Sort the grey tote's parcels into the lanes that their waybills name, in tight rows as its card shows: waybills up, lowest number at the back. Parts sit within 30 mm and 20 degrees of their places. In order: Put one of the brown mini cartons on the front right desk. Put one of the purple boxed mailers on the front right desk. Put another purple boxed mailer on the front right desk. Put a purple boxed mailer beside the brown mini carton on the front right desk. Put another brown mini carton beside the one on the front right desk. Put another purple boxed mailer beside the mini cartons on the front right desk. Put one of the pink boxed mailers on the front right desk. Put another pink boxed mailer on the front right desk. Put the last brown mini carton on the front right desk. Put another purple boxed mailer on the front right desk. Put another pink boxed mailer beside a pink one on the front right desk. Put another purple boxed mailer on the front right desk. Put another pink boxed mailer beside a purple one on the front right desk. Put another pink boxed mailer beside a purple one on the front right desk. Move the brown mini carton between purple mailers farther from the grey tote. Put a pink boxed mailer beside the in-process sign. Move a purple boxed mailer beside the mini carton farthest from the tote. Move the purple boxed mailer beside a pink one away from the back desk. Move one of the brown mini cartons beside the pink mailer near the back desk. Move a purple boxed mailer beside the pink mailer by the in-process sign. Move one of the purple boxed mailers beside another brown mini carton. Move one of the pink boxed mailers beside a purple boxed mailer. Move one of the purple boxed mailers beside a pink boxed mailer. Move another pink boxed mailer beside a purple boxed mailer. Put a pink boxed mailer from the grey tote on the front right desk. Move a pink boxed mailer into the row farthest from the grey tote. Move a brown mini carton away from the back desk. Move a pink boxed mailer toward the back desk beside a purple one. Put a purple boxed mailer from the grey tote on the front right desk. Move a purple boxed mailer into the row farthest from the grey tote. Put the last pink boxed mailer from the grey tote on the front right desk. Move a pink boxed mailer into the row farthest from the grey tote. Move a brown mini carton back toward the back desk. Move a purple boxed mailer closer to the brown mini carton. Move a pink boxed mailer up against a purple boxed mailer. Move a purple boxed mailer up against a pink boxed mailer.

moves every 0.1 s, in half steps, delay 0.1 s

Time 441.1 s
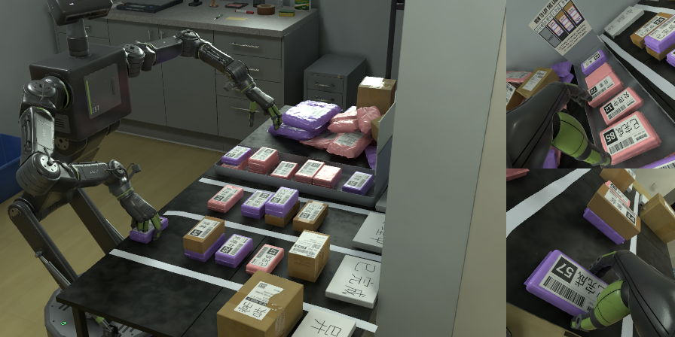C526 R412764665497600501590503456062t515501625i524578625m507578625r490542556l478542551e357684613 L505721781506600497410507543088t515504625i523402625m506402625r490460566l479461559e431662850

hold
R496506499t502522501i499490499m500490498 L498520495i500502500
R497500497t501507501i500497500m500497500 L496544492t500496501i500504501m500503500
R497500497t500499500i500501500m500501500 L494564492500502500500t500498499i501502500m500502500
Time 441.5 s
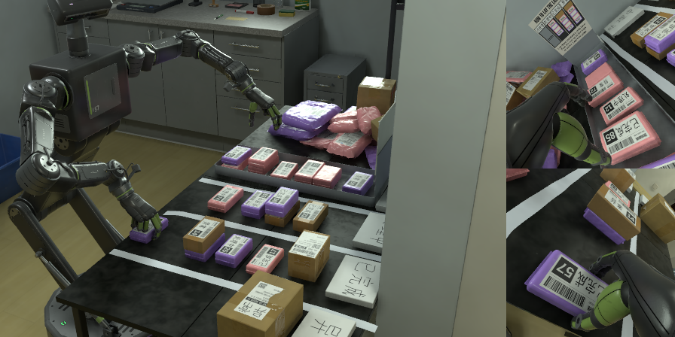C526 R412763665497600502590503456063t515501626i523579625m506579625r490543556l478542551e357683613 L505726781506600497410506543086t515504625i523403625m506403625r490460566l479461559e432663850

R497496497500502500500t500497500i500503500m500503500 L494572492t500494501i500504501m500504500r500500499
R501474496t500496500i500505500m500505500 L494568492501502498500t501488501i500507501m500506500r500500497l500499498
R511446493t500491499i500517500m500517500r500498503l500498503e501470492 L494554494501502498500t500502500i500499500m500499500r499500500l500500501
R524424487499498496500t500491498i500515500m500515500r500499503l500499503e502452488 L495528496t500505499r500500501l500500501
